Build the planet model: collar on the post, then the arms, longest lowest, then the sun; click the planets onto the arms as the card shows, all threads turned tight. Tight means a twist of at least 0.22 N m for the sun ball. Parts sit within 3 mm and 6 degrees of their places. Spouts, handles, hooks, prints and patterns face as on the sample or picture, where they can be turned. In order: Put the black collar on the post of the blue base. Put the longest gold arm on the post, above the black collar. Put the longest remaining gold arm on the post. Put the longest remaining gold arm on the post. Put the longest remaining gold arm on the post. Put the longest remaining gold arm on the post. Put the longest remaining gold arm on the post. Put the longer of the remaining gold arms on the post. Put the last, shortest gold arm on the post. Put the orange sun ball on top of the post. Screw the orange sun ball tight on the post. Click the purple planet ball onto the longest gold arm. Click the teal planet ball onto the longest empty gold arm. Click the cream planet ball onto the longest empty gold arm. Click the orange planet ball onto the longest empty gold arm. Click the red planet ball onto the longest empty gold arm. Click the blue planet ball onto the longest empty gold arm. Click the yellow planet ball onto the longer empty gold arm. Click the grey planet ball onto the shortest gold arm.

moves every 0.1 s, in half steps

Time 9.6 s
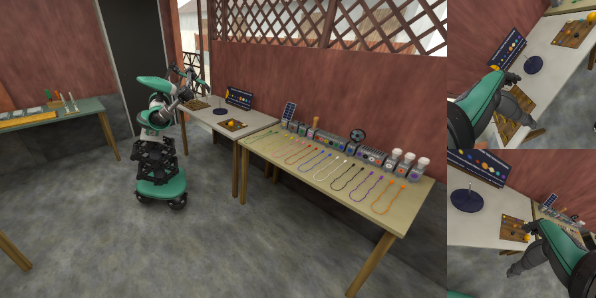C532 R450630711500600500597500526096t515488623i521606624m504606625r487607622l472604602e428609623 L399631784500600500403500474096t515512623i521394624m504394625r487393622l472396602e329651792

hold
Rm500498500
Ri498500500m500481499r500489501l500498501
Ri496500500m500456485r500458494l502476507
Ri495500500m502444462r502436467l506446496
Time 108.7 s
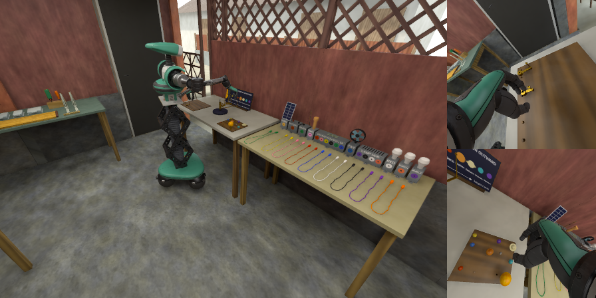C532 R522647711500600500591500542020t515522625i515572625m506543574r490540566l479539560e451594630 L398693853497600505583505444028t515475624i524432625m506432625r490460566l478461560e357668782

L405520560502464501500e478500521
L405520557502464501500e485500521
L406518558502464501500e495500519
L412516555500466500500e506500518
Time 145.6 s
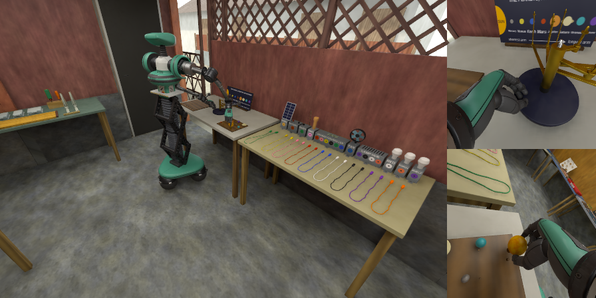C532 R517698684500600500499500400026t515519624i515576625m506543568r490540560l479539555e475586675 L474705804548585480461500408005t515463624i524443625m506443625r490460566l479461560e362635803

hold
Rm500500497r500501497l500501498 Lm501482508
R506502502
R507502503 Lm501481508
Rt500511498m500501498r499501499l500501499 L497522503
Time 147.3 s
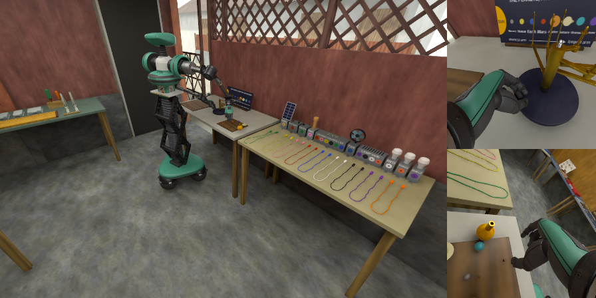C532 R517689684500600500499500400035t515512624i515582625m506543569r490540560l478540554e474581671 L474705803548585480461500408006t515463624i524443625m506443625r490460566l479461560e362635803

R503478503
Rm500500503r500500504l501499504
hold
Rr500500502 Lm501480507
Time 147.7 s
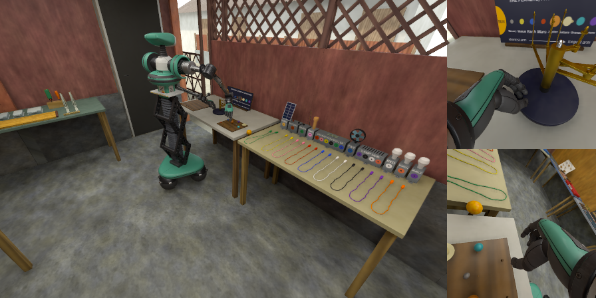C532 R517686684500600500499500400036t515512624i515582625m506543574r490540565l479539559e473579670 L474705803548585480461500408006t515463624i524443625m506443625r490460566l479461560e362635803

hold
hold
hold
Rm500500501 L499520504
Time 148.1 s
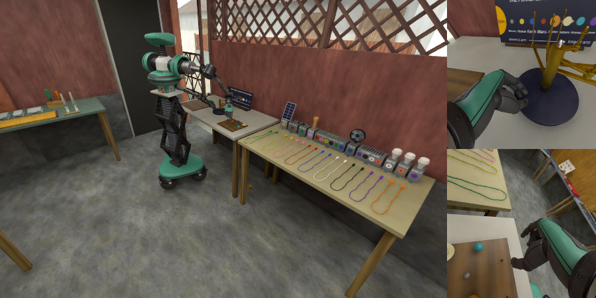C532 R517686684500600500499500400036t515511624i515582625m506543574r490540566l479539559e473579670 L473705803548585480462500408006t515463624i524443625m506443625r490460566l479461560e362635803

hold
Lm500480506
hold
hold
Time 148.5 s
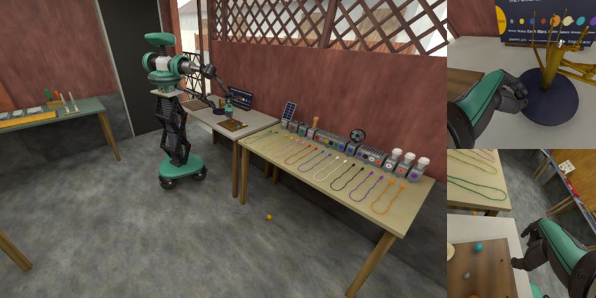C532 R517686684500600500499500400036t515511624i515582625m506543575r490540566l479539559e473579670 L473705803548585480462500408006t515463624i524443625m506442625r490460566l479461560e362635803

L498520506
hold
hold
L498522506
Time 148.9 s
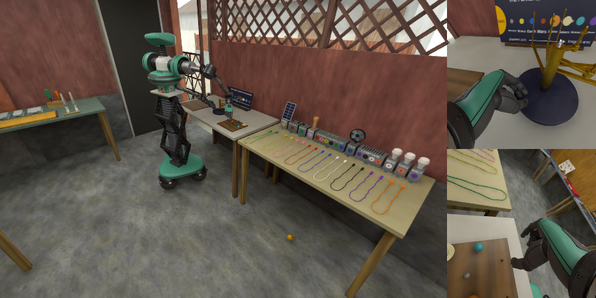C532 R517686684500600500499500400036t515511624i515582625m506543575r490540566l479539559e473579670 L474705803548585480461500408006t515463624i524443625m506442625r490460566l479461560e362635803

Lm501481507
hold
Lm501481507
hold
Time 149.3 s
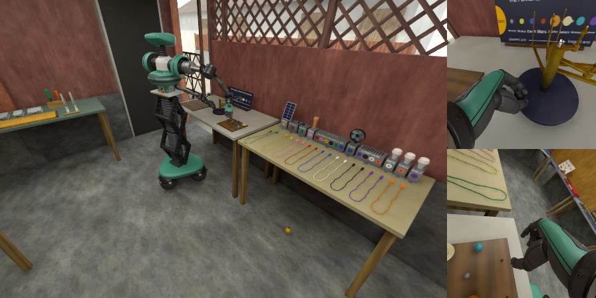C532 R517686684500600500499500400036t515511624i515582625m506543575r490540566l479539559e473579670 L473705803548585480461500408006t515464624i524443625m507442625r490460566l479461560e362635803

hold
hold
Lm500482507
hold
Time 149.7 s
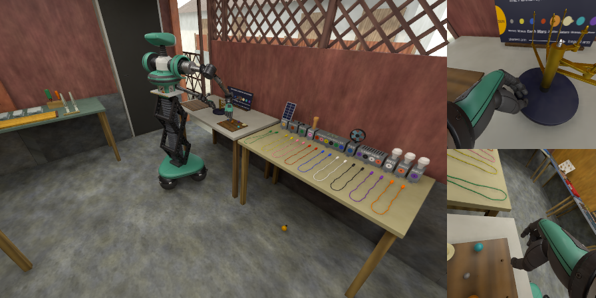C532 R517686684500600500499500400036t515511624i515582625m506543575r490540566l479539559e473579670 L473705803548585480461500408006t515464624i524443625m507442625r490460566l479461560e362635803

hold
Lm500483507
hold
R495500493500492500500
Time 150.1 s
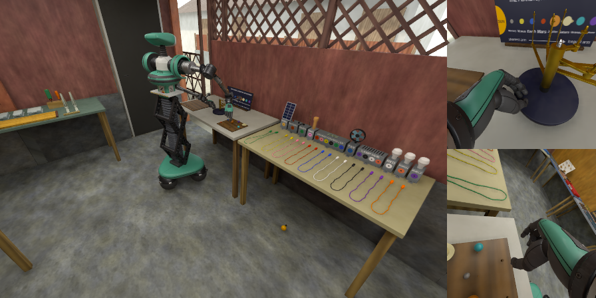C532 R517686684500600500499500400036t515511624i515582625m506543575r490540566l479539559e473579670 L474705803548585480461500408006t515464624i524443625m506442625r490460566l479461560e362635803

R484498482500484500500
R472496467500474500500 Lm500483507
R466496459500468500500e474462469
R461496456499464502500e470460468 Lm500484507
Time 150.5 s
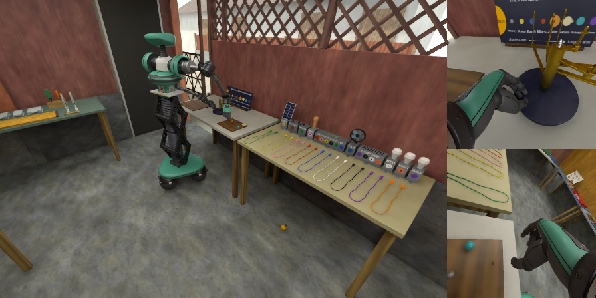C532 R512686678501600500515500401036t515511624i515582625m506543575r490540566l479539559e469573666 L474705803548585480461500408006t515464624i524443625m506442625r490460566l479461560e362635803

R460496457502464501500
R461496456502464501500
R463494457500464500500
R461494456499464502500
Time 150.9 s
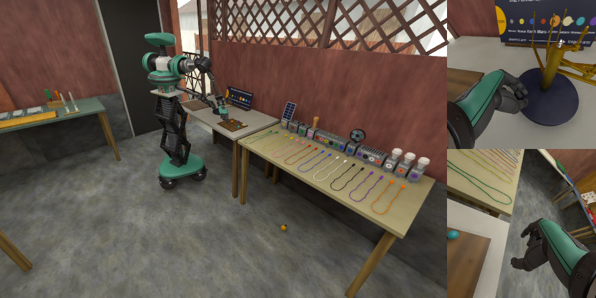C532 R504685670501600501538500407036t515511624i515582625m506543575r490540566l479539559e463564661 L474705803548585480461500408006t515464624i524443625m506442625r490460566l479461560e362635803

R461496456499466502500
R461496456502466501500
R461496456502464501500
R469496465500472500500e476478485 Lm500485507
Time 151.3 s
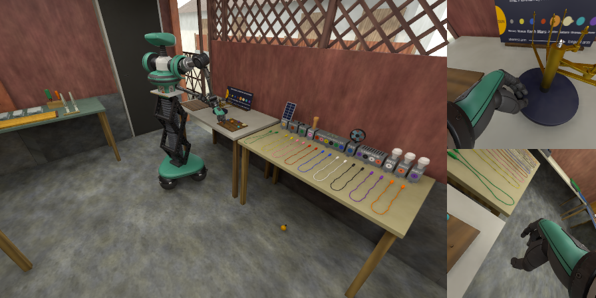C532 R495684659500600501562500422036t515511624i515582625m506543575r490540566l479539559e459557659 L474705803548585480461500408006t515464624i524443625m506443625r490460566l479461560e362635803

R484498482500484500500e482490488
R494498492500490500500e486496491
R506490487497490500500e461500471
R511482483497492497500e420514443
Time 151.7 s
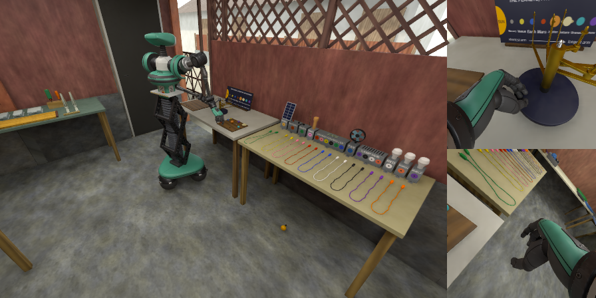C532 R492683655500600500570500429036t515511624i515582625m506543575r490540566l479539559e454555655 L474705804548585480461500408005t515463624i524443625m506443625r490460566l479461560e362635803

R499494489498494499500e390540426 Lm500484507
R487508494500494500500e381562431 Lm500483507
R491504495500492500500e379566446 L497520503
R494502495502492501500e379568461 Lm500483507
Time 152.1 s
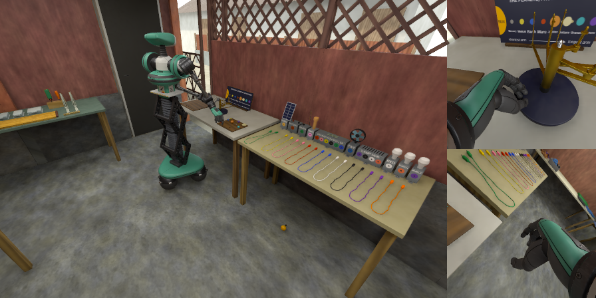C532 R490682652501600499573499432036t515511624i515582625m506543575r490540566l479539559e431565642 L474705803548585480461500408006t515464624i524443625m506443626r490460566l479461560e362634803

R489504494502490501500e385568476
R486502486502484504500e418534490
R489498486500486503500
hold
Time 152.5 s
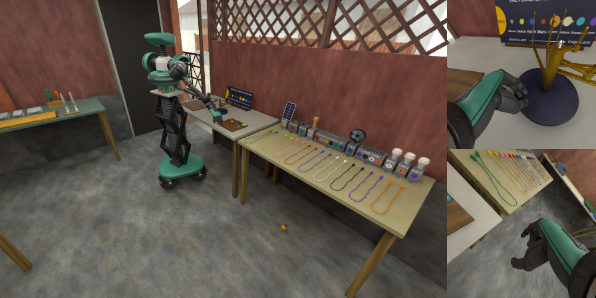C532 R487683650499600501579501439036t515511624i515582625m506543575r490540566l479539559e414573639 L474705804548585480461500408006t515464624i524443625m506443626r490460566l479461560e362635803

R503500500500498500500
Lm501483506
R504500501
hold
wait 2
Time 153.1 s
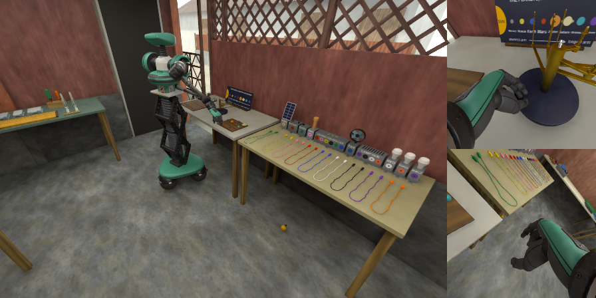C532 R487682649499600501580501439036t515511624i515582625m506543575r490540566l479539559e414573639 L474705804548585480462500408006t515464624i524443625m506443625r490460566l479461560e362635803

R504500501500500503500 L503500503500500500500m500482506
L497488503499500502500e493496518
L493474505t500503500i500497500m500482504e491490534
L481460505t500509500i500492500m500488499e476492542
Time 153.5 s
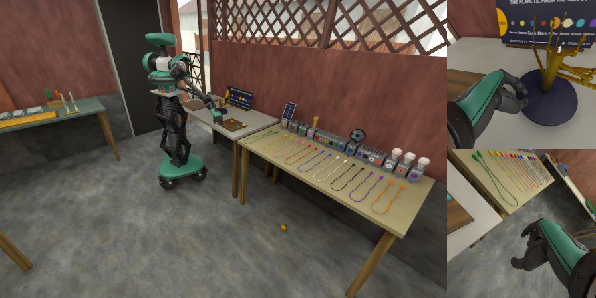C532 R488683649498600501580502439036t515511624i515582625m506543575r490540566l479539559e414572639 L473701804548586480462500408017t515465624i524441625m507425631r490460566l479461560e360634807

L467446502t500514500i500486500m500499495e462498544
L452432505499500502500t500517500i500483500m500499495e448498551
L441422512499500504500t500518500i500482500m500495496e442494556
L430428528501498508500t500515500i500486500m500492499e438488558
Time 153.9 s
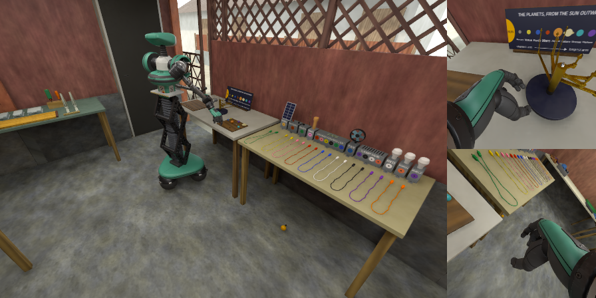C532 R487683649498600501580502439036t515511624i515582625m506543575r490540566l479539559e414572639 L462687806546586480462499407048t515484624i524421625m507420625r490460566l479461560e351633817

L421440544501498514500t500509500e438482558
L416450553502498517500e437478555
L413454556503498518500e438474550
L413456556503496518500e439470546
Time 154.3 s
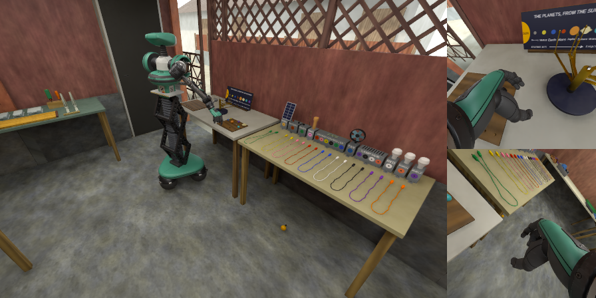C532 R487683650498600501580502439036t515511624i515582625m506543575r490540566l479539559e414572639 L447679815538591482464497407059t515490624i524416625m507416626r490460566l479461560e337629828

L412456557502496520500e440468542
L412458557504496521500e440466539
L415458557504498521500e440462536
L415458557503498518500e439460530
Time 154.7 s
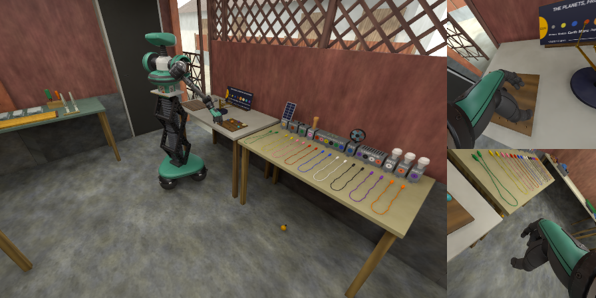C532 R487683649498600501580502439036t515511624i515582625m506543575r490540566l479539559e414572639 L426669828524596485468494406060t515491624i524416625m507416626r490460566l479461560e325622836

L414456559503496518500e437458526
L412458557502496520500e437456524
L412456557504496521500e438454519
L414456559504496521500e439452515
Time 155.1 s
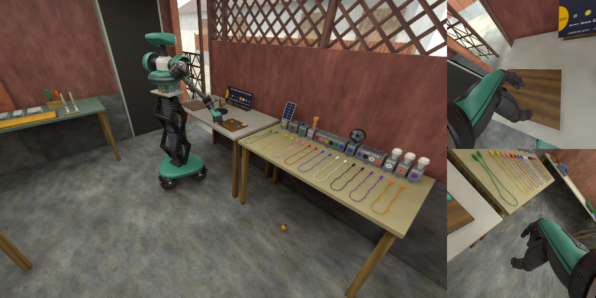C532 R487682649498600501580502439036t515511624i515582625m506543575r490540566l479539559e414572639 L408660839512599488471492404060t515491624i524416625m507416626r490460566l479461560e312613841

L415456557502496520500e440450510
L416460556503498518500
L423462551503498518500
L438468542501498514500
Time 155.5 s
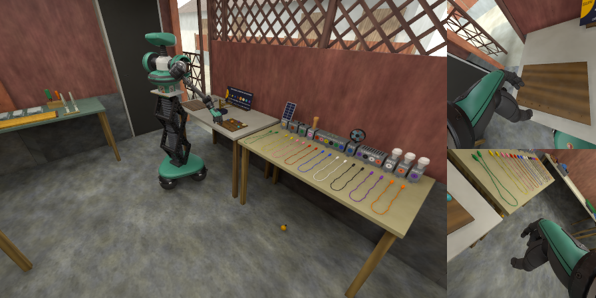C532 R487683649498600501580502439036t515511624i515582625m506543575r490540566l479539559e414572639 L391652850500600490474491404060t515491624i524416625m507416626r490460566l479461560e299604842

L454476532501498511500
L475488518
R502500501 L491496505
hold
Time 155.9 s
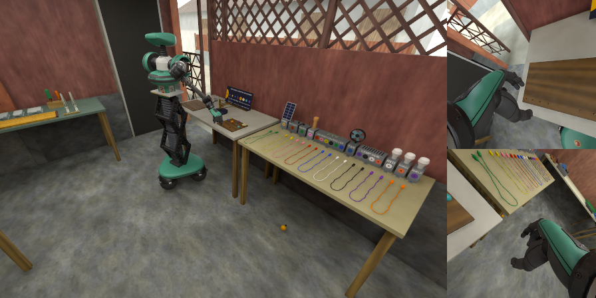C532 R487683650498600501580502439036t515511624i515582625m506543575r490540566l479539559e414572639 L386650853497599491475490404060t515491624i524416625m507416626r490460566l479461560e295600841

L500500500
hold
B500498497
B500494491
B499489484
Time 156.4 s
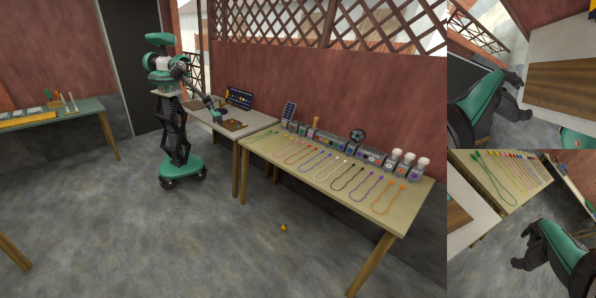C532 R487682648498600501579502439036t515511624i515582625m506543575r490540566l479539559e414572638 L387650853497599491474490404060t515491624i524416625m507416626r490460566l479461560e296600841

B499484477
B499479471
B498474465
B498470459
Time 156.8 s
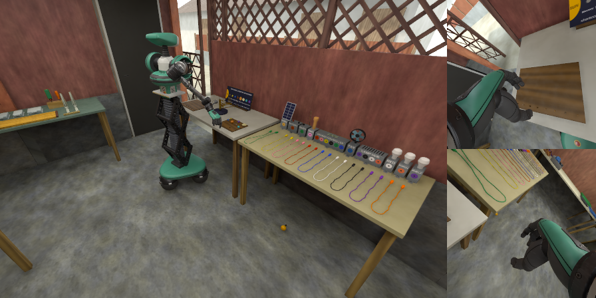C532 R485682633498600501574502433036t515511624i515582625m506543575r490540566l479539559e412572629 L402650845496599491467490406060t515491624i524416625m507416626r490460566l479461560e310600841

B497467453
B497463448
B496459443
B496456439
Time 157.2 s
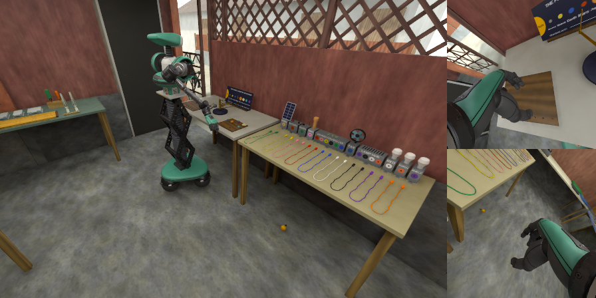C532 R479682607499600501563502423036t515511624i515582625m506543575r490540566l479539559e406572613 L428650829495599491453490412060t515491624i524416625m507416626r490460566l479461560e336600838

B495454435
B495451431
B495449428
B495447425
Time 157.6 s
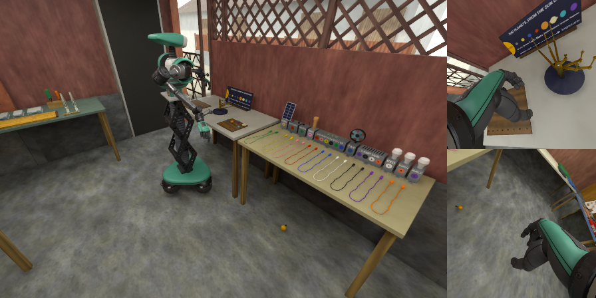C532 R465682574499600502547502412036t515511624i515582625m506543575r490540566l479539559e394572594 L458650801493599493437490423060t515491624i524416625m507416626r490460566l479461560e370600828

B494446424
B494445423
B494445422
B494445421
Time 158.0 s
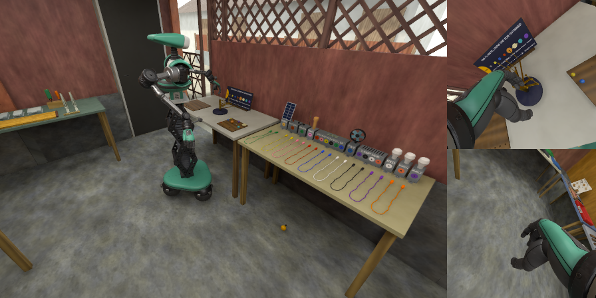C532 R441683540499600502526502404036t515511624i515582625m506543575r490540566l479539559e377572576 L485650763491599495422490439060t515491624i524416625m507416626r490460566l479461560e405600809

B493445422
B494445424
B494447426
B495449427
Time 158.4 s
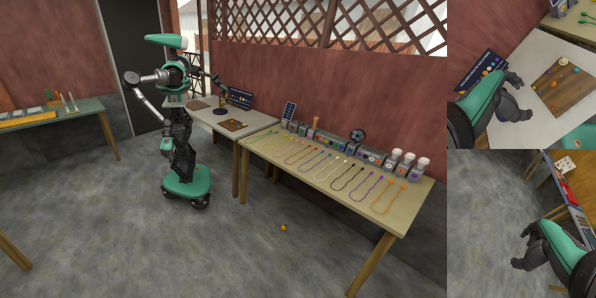C532 R411683512500600502504502400036t515511624i515582625m506543575r490540566l479539559e356572561 L502650721490599497410490457060t515491624i524416625m507416626r490460566l479461560e434600783

B495451430
B496453434
B496455438
B496458442
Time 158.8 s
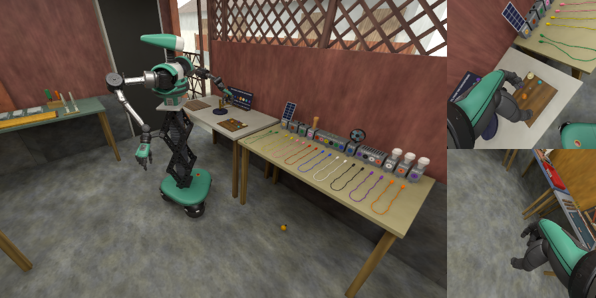C532 R380683494500600502485502401036t515511624i515582625m506543575r490540566l479539559e335572553 L509650681490599499404490475060t515491624i524416625m507416626r490460566l479461560e455600756

B496462446
B497466452
B498470457
B498474464
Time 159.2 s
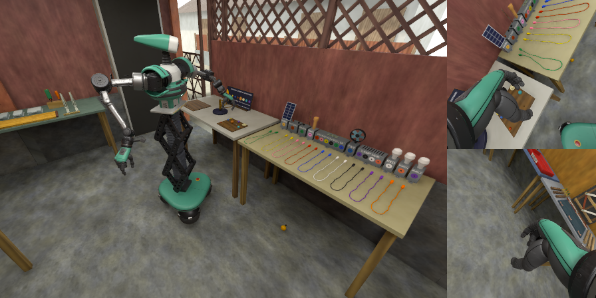C532 R355683485501600502471502404036t515511624i515582625m506543575r490540566l479539559e319572550 L510650651490600500401490489060t515491624i524416625m507416626r490460566l479461560e467600733

B498479470
B499483476
B500487482
B500492489
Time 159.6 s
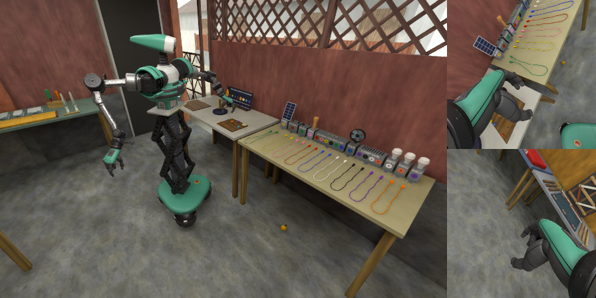C532 R341683482501600502464502407036t515511624i515582625m506543575r490540566l479539559e311572549 L508650636490600501401490497060t515491624i524416625m507416626r490460566l479461560e471600721

hold
B502499499
B505497500
B509495500
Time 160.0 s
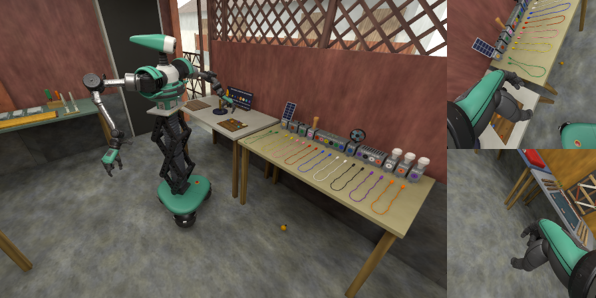C532 R340682481501600502463502407036t515511624i515582625m506543575r490540566l479539559e310572548 L509650635490600501401490497060t515491624i524416625m507416626r490460566l479461560e472600719

B512493500
B516490500
B519488500
B522486500
